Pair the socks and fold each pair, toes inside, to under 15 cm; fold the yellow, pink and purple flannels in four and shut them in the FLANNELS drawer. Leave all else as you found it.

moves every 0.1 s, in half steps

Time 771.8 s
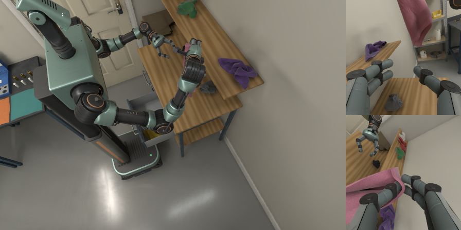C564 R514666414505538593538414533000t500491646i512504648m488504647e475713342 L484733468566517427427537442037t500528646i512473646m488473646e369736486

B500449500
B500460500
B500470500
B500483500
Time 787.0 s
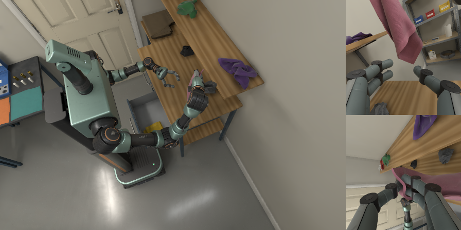C564 R520704403509544589523586455000t500492646i512505648m488505647e478747336 L487769440575507434439546436037t500528646i512473646m488473646e367774456

hold
hold
hold
hold
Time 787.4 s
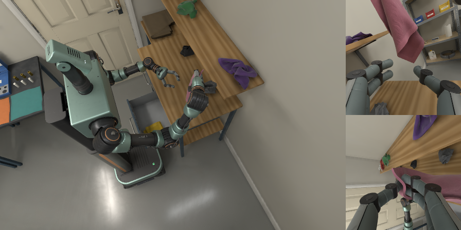C564 R520704403509544589523586455000t500492646i512505648m488505647e478747336 L487769440575507434439546436037t500528646i512473646m488473646e367774456

hold
hold
hold
hold
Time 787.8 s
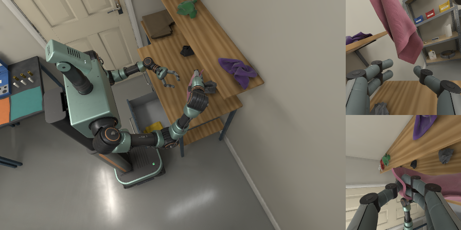C564 R520704403509544589523586455000t500492646i512505648m488505647e478747336 L487769440575507434439546436037t500528646i512473646m488473646e367774456

hold
hold
hold
hold
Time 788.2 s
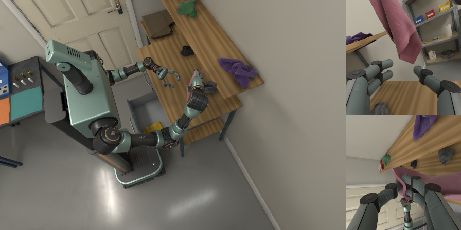C564 R520704403509544589523586455000t500492646i512505648m488505647e478747336 L487769440575507434439546436037t500528646i512473646m488473646e367774456

hold
hold
hold
hold
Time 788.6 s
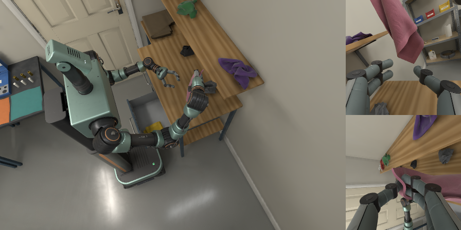C564 R520704403509544589523586455000t500492646i512505648m488505647e478747336 L487769440575507434439546436037t500528646i512473646m488473646e367774456

hold
hold
R494498498501496496500 L506498500497504501500
R492498497502492490500 L515496499494510504500
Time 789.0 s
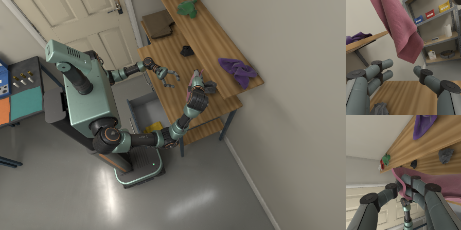C564 R519704403508544589525586455000t500492646i512505648m488504647e478747336 L488769440574507433438546436037t500528646i512473646m488473646e368774457

R492500497500490487500 L522494499492512505500
R492500497499490487500 L521494501489510507500
R491498497499490487500 L519496501489510507500
R489496496500490487500 L517496500492510505500
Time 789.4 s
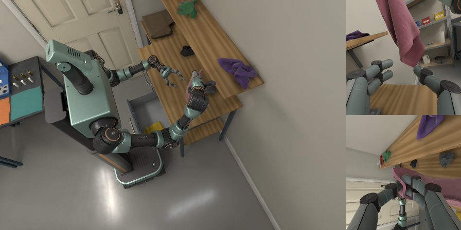C564 R518704403506544590536583457000t500492646i512505648m488504647e478747336 L492768441568505427431538438037t500528646i512473646m488473646e377774457

R489496496500490487500 L517494500492510505500
R491498497499490487500 L517494500492510505500
R491498497499490487500 L519496501491510507500
R490498498500490487500 L519496501491510507500
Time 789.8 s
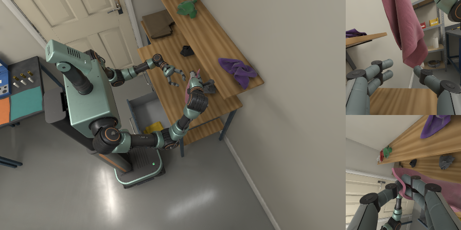C564 R516704403504544590547579460000t500492646i512505648m488504647e478747335 L496768441562503422425531441037t500528646i512473646m488473646e386773457

R490498498500490487500 L519494501492510505500
R491498497500490487500 L519494501492510505500
R491498497499490487500 L519496501492510505500
R491498497499490487500 L519496501489510507500
